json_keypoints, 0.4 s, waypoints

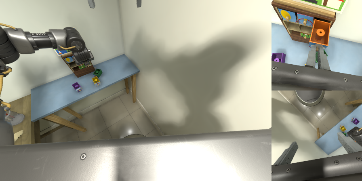R 441 31 570, 0 0 -100, 0 100 0, 110. L 695 337 194, 61 36 -70, 50 -87 -1, 8. Base. Camera 120 -3 637, 55 -3 -84, -6 -100 0
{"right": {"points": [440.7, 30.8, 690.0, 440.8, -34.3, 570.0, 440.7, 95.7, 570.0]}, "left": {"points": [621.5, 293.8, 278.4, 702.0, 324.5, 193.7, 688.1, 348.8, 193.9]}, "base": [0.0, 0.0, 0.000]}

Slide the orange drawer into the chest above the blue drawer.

{"right": {"points": [441.0, 30.4, 689.9, 441.0, -34.5, 569.9, 441.0, 95.5, 569.9]}, "left": {"points": [630.9, 297.7, 278.3, 710.6, 330.2, 193.8, 698.0, 352.1, 194.0]}, "base": [0.1, 0.0, 0.000]}
